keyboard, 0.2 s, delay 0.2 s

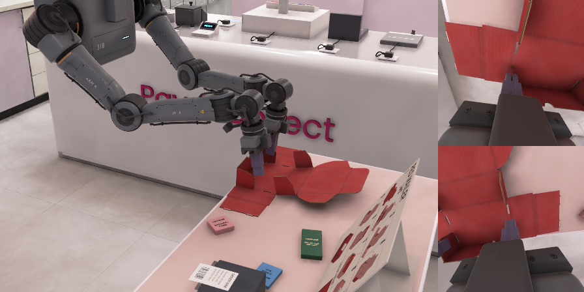R 121 726 1369, 16 99 -7, -42 0 -91, 0. L 175 748 1555, -8 100 3, -43 -1 -90, 2. Base. Camera 795, 0 43 90, 100 -1 0

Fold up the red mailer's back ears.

R> a3 f6 w2 i2 j4 L> z26
